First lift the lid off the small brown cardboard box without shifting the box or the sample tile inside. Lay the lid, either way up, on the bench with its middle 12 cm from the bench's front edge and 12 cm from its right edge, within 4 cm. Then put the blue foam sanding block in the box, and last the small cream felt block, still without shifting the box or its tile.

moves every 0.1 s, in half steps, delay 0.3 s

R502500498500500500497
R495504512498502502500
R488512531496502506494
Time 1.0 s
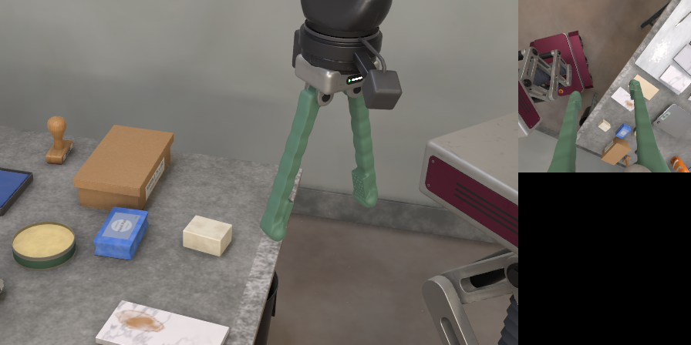C531 R521605401500600499417499445096e574483441

R479522557493504510500
R472530579491508514494
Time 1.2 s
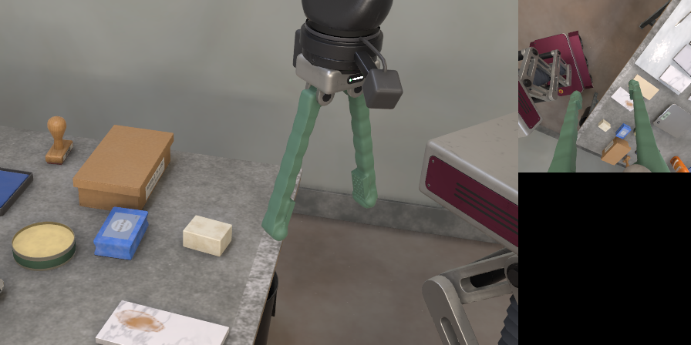C531 R521605402500600499417499445093e574483441

R467536590489510517500
R465536592489510519494
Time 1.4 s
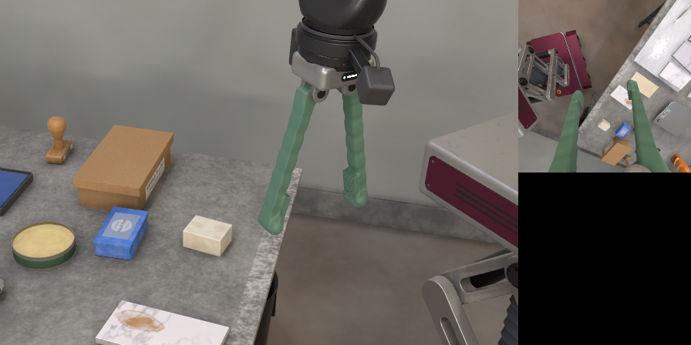C531 R519607406497600497416496446087e574483443

R465534592491510520500
R465534592491512522494
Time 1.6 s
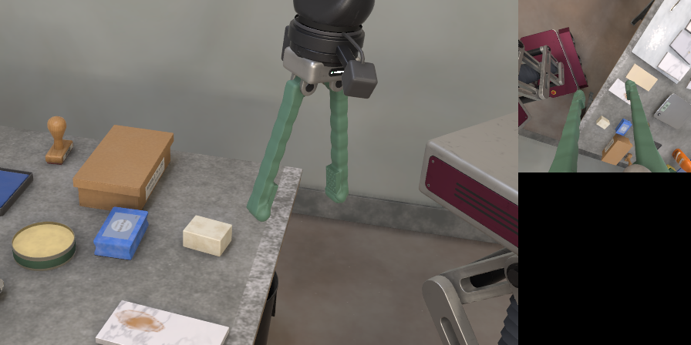C531 R515610416491599493415489449081e575482447

R465536592491514524500
R465536592493514524494
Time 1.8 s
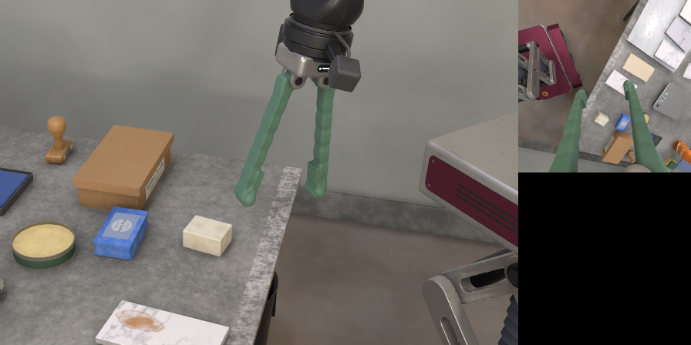C531 R511614426484598489414481453075e574482452

R465536590495514524500
R465534592495516526494
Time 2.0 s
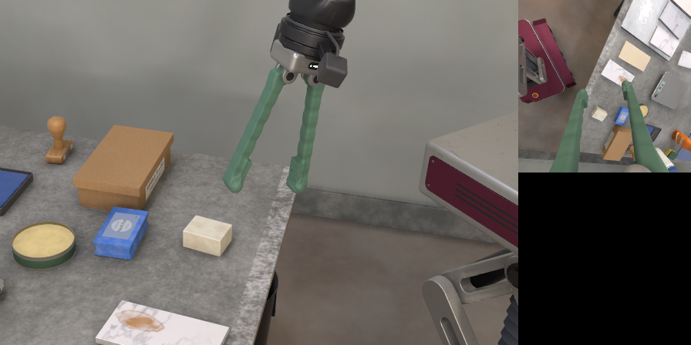C531 R507618437475596486414472458069e572482458

R465534592494518528500
R465536594494518530494e454554606
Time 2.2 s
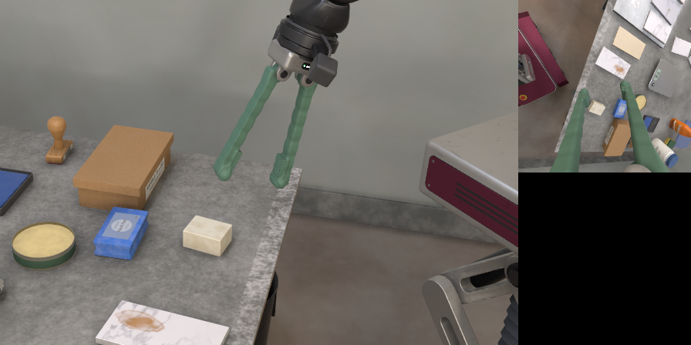C531 R503622448466593485415463463063e569483464

R463534592496518530500e454560602
R463532590496520530494e454568602
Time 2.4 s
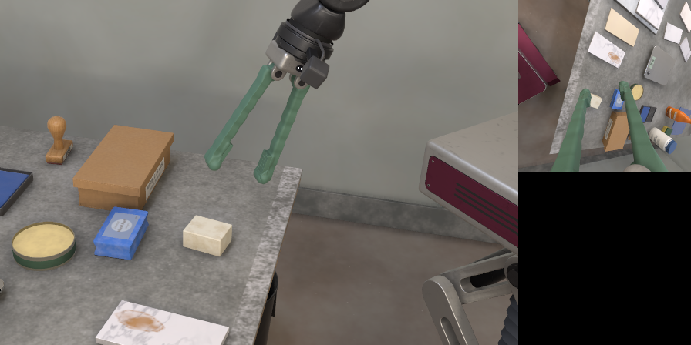C531 R499626459457589486416454470057e566486472

R465530588498522532500e456574600
R465532588498522534495e459584596
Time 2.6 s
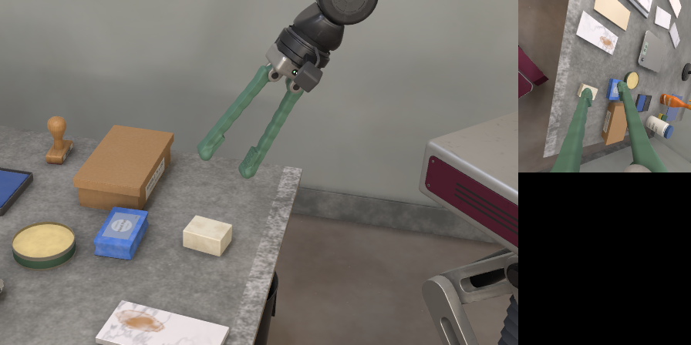C531 R495630469446583487420445476051e562491481

R467530584498522532500e463590590
R468528580498524532493
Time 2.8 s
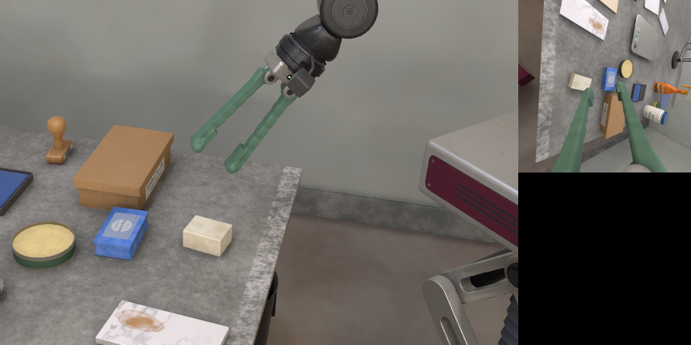C531 R490633480437577491425436483045e558496489

R470528574500524532500
R470532570500522532500
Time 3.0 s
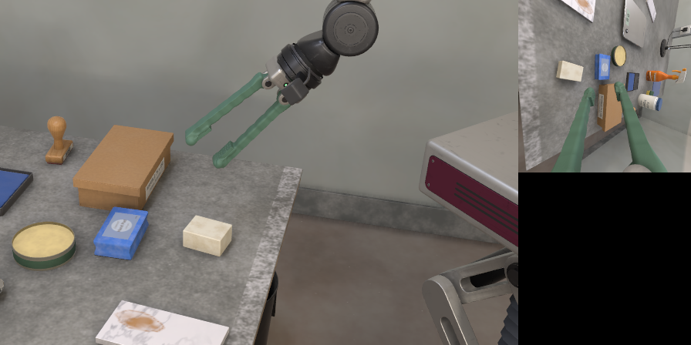C531 R487637490427569496432427490040e553503498

R468544564500522532500
R467558554498522532500
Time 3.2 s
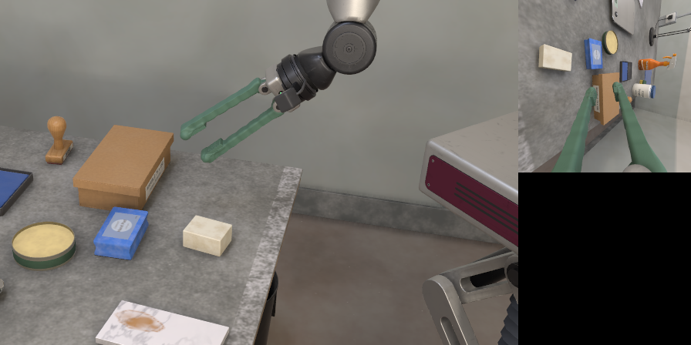C531 R483640499420560502440420496033e550512505

R472560533499518526500e472630541
R481552515499512520500e479606525
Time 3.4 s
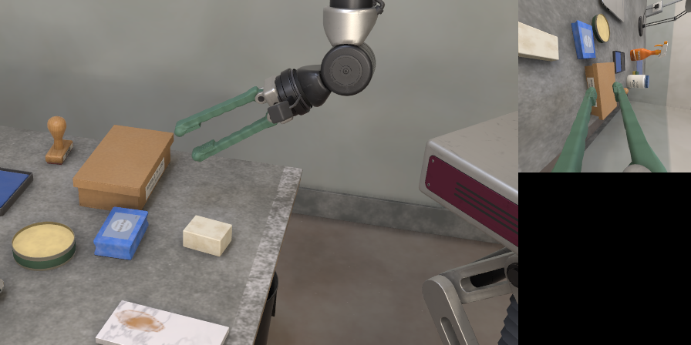C531 R480644507414550509450414500033e547522512

R488532503499506512500
R496514498
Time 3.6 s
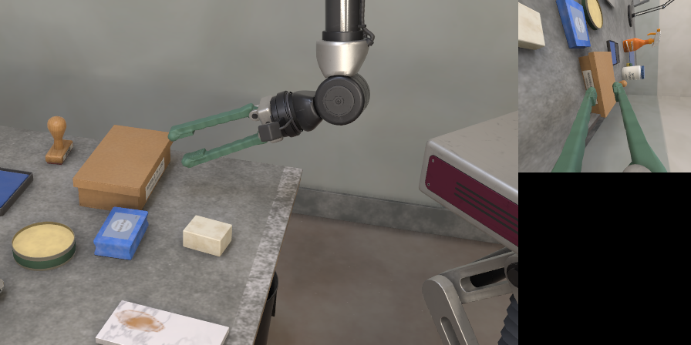C531 R476651513410541516459409505033e543536519

R500502496
hold
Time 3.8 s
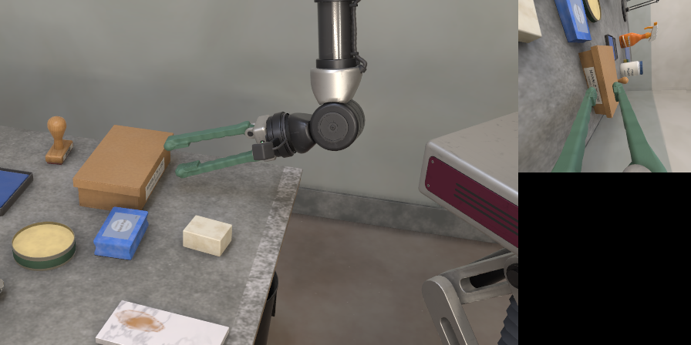C531 R475656514408535519465406507033e541547521

hold
hold
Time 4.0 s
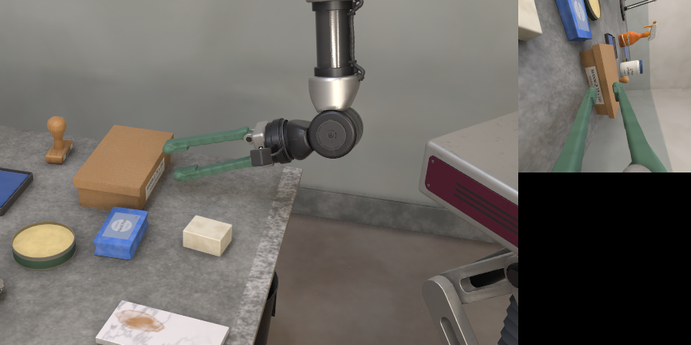C531 R474657514408534519466406507033e540550521

hold
R500496494
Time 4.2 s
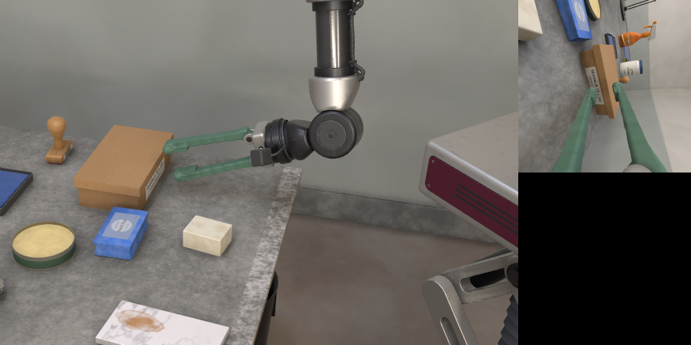C531 R474657514408535519466406507033e540550521

hold
hold
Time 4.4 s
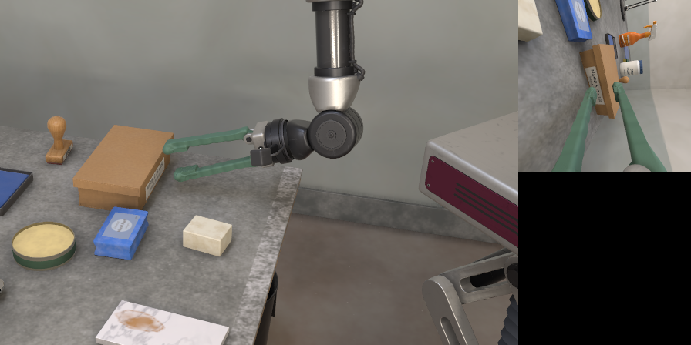C531 R474657514408535519466406507033e540550521

R500500498
R488502503500500502500
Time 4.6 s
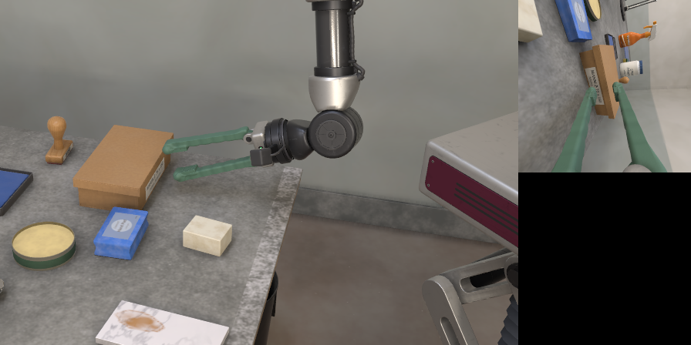C531 R474657514408535519466406507033e540550521

R476504507500500502496
R474506507
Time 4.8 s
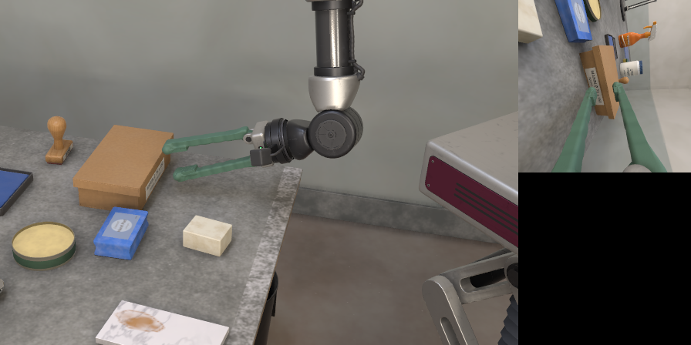C531 R474657514408535519466406507033e540550521

R476506505
R482504503
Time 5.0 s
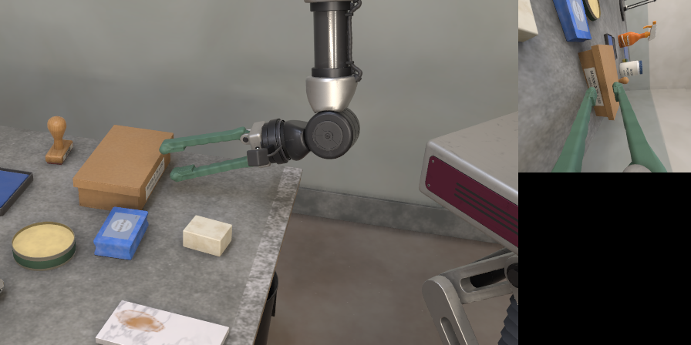C531 R472657515408534519467406507033e540550521

R488502499
hold
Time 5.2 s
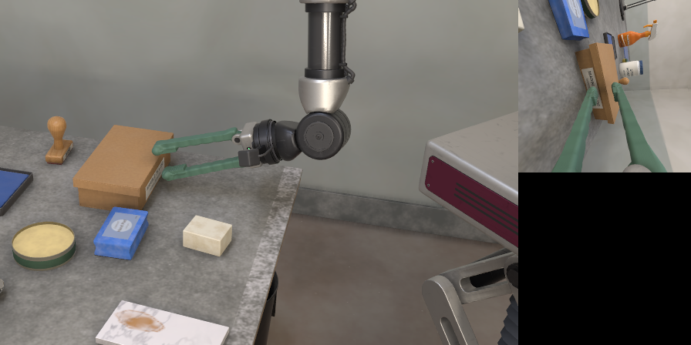C531 R469658516408534519467406507029e539551521

R500500498
R502498498500498500493
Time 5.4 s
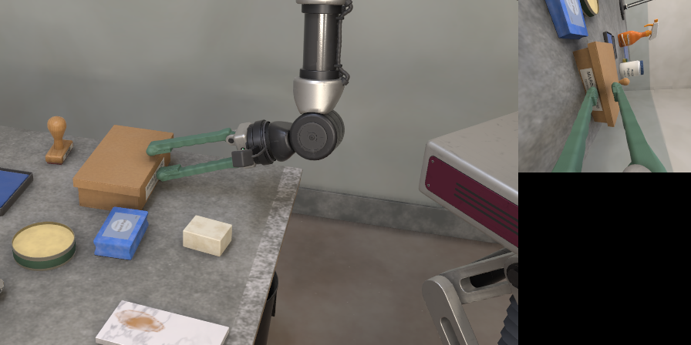C531 R467659516408534519467406507029e539552520

hold
hold
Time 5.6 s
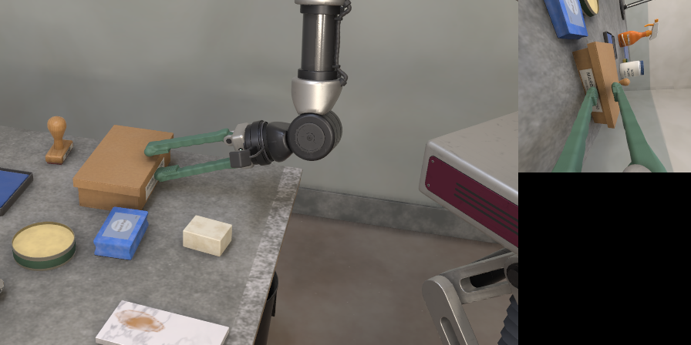C531 R467659516408534519467406507029e539552520

hold
R500498498500500500491
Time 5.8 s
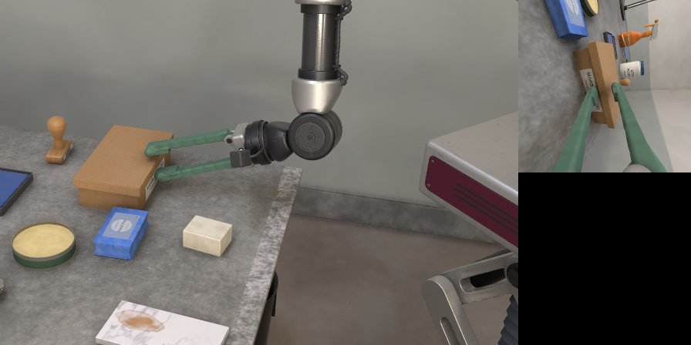C531 R467659516408534518467406507023e539552520

hold
R500498498
